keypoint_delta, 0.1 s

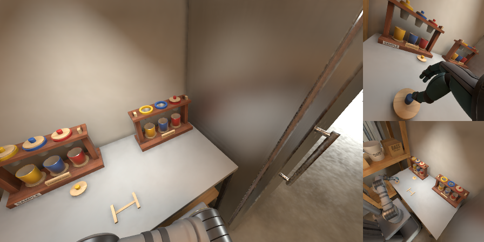R -469 632 58, -34 92 19, 6 -18 98, 36, tips 13 15 104, 20 64 105, 5 63 106. Base. Camera 710, 0 62 78, 100 0 0

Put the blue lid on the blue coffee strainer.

R495516491499502493499501502t501499500i500500500 B500500500
